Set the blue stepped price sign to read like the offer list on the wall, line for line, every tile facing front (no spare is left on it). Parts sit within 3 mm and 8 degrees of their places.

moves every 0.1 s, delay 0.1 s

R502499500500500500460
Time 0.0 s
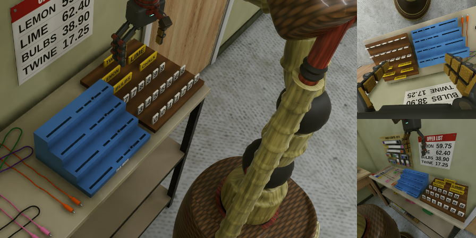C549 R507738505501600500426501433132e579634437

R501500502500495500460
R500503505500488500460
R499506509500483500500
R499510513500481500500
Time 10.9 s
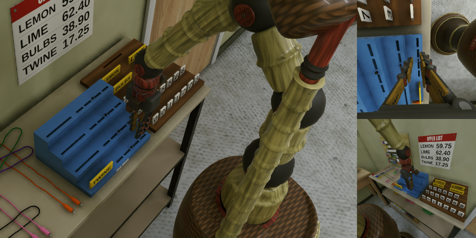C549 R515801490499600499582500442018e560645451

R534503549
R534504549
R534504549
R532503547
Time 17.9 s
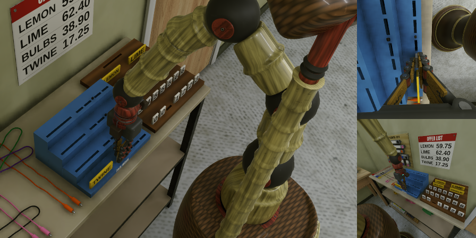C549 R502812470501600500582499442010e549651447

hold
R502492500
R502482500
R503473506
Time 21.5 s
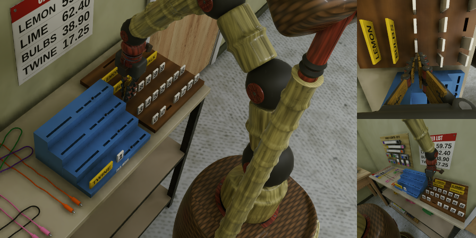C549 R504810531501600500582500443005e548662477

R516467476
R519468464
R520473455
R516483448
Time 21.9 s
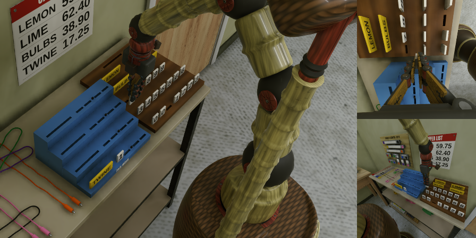C549 R510798519500600501582501443005e556652467

R510492445
R502504444
R496512445
R492519449
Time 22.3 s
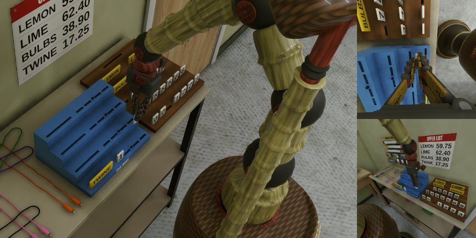C549 R513796497501600501582500443005e562645453

R491521455
R492519467
R494514478
R497507489
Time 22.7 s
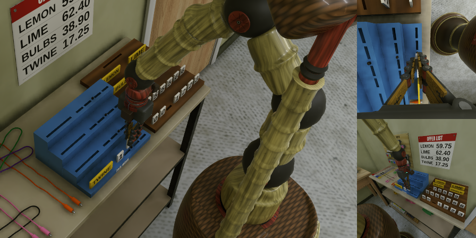C549 R509804480501600501582500443005e557647448

hold
R501499500499500501500
hold
hold
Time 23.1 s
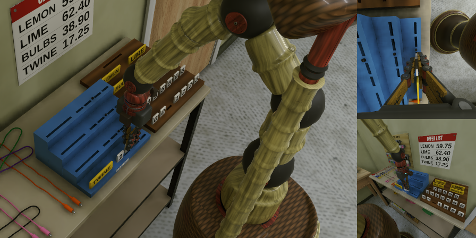C549 R508806478500600500582500443005e556648448

R501502500
R502506500
R502510500
R501511500501500501500
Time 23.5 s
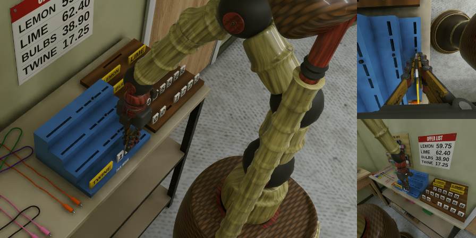C549 R508808478500600500582500443005e554649449

R501509500
R501505500
hold
hold
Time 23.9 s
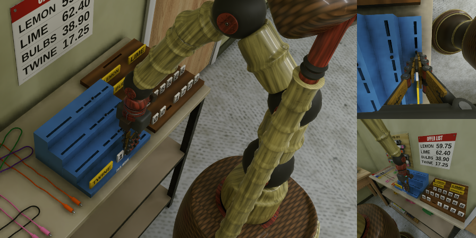C549 R508811478500600501582501443005e552651450

R501500500500500500512
R501499500
hold
hold
hold
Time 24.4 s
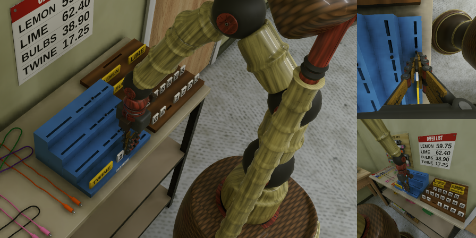C549 R508811478500600501582500443005e552651450

hold
hold
hold
R502493500
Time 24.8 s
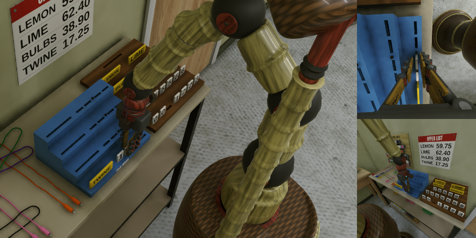C549 R508812478500600501582500443018e552651450

R502483500
R506477506
R513478517
R521484530
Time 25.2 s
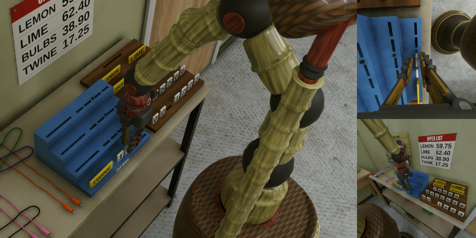C549 R509806479500600501582501443018e556648448

R526489540
R530493545
R532495548
R534497548
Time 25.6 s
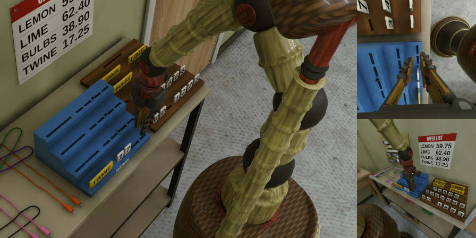C549 R518802494499600500582501443018e563646453

R534499549
R534501549
R534502549
R534503549
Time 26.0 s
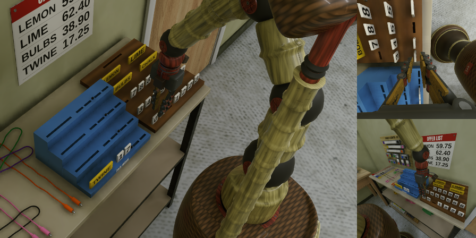C549 R532801515499600500582501443018e567648462

R533504549
R531504547
R529504542
R524502534501500499500
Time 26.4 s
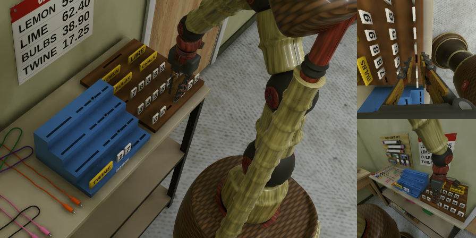C549 R545803535499600499582500443018e571652474

R517501524
R510500514
hold
hold
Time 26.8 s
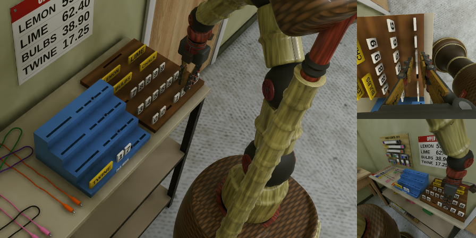C549 R553805546499600499582500443018e574655481

hold
R500499499
hold
hold
R500499498
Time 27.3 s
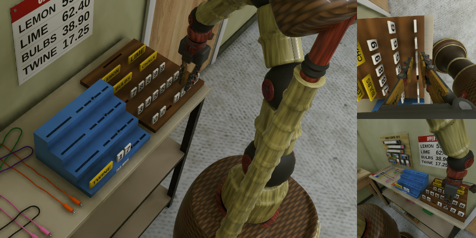C549 R553805547500600500582500443018e574655481

R499499498
hold
hold
hold
R501511498
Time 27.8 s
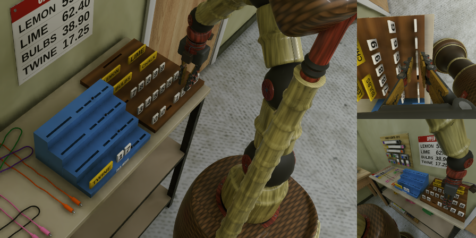C549 R552805546500600500582500443018e574655481

R501523498499501499482
R501521498
R500509500
R500501499
